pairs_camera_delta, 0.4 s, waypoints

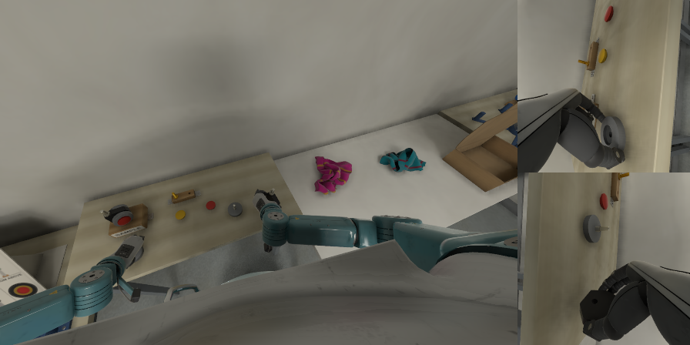R 48 112 660, 47 6 88, -74 -51 43, 52, tips 15 12 124, 22 78 125, 4 80 125. L -426 271 588, -47 47 75, -14 80 -59, 34, tips 16 -12 125, 15 -77 125, 6 -45 63. Base. Camera 651, 0 -59 -80

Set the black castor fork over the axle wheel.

R: position x=-47 y=-4 z=-11 rotation rx=-13.1 ry=-13.1 rz=+23.2 grip=-15 thumb thumb_x=+1 thumb_y=+19 thumb_z=-2 index index_x=+0 index_y=-11 index_z=-2 middle middle_x=+0 middle_y=-8 middle_z=-1 | L: position x=+0 y=+0 z=+0 grip=-15 thumb thumb_x=+1 thumb_y=-19 thumb_z=-2 index index_x=+2 index_y=+18 index_z=-3 middle middle_x=+0 middle_y=+0 middle_z=+0 | base forward=+0 left=+0 turn_left=+0.0
